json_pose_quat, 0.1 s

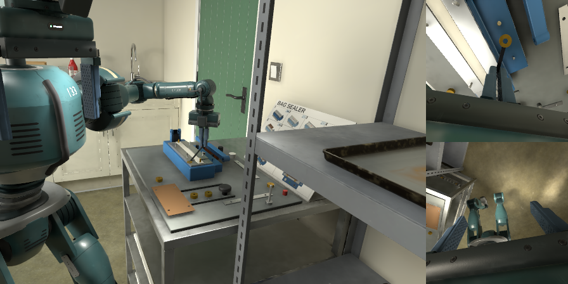R 379 -173 383, 0 0 -100, 0 -100 0, 110. L 221 540 122, 1 1 -100, 97 24 1, 5. Base. Camera 714 -406 481, -41 86 -31, 89 45 5
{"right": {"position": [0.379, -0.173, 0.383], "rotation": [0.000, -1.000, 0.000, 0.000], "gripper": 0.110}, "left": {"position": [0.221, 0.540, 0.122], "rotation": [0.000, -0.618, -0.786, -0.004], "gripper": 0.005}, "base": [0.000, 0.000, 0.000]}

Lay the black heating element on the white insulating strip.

{"left": {"position": [0.193, 0.549, 0.123], "rotation": [-0.001, -0.551, -0.835, 0.000], "gripper": 0.000}}
